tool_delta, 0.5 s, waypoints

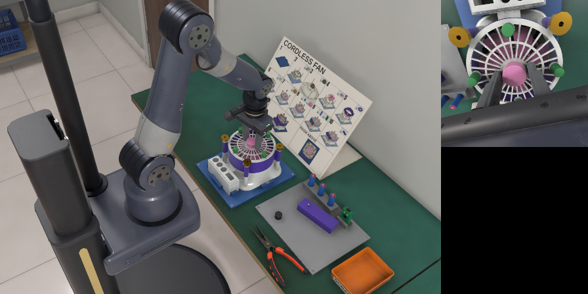R 104 1003 1003, 0 100 0, -68 0 74, 42. Base. Camera 1128, 0 72 70, 100 -1 0

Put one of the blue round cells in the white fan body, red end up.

R480452466500500481484 B500500500
